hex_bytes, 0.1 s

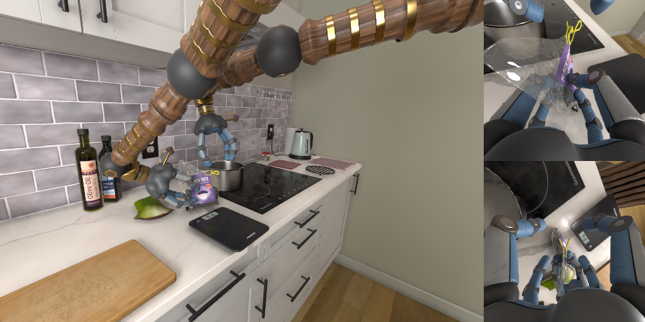R -84 205 823, 27 94 -19, -49 -4 -87, 100, tips 0 -60 179, 60 0 179, 0 59 179, -60 0 179. L -173 321 775, 79 45 42, 61 -66 -43, 28, tips 0 17 178, 10 -3 176, 1 -31 178, -38 2 178. Camera 391, 1 25 97, 100 -4 0

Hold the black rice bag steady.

8027FC8328027E37F07DD8008157FF7EA7FE8008007F380080F800802800800800800800800EE9800800800800800800800800800800800800
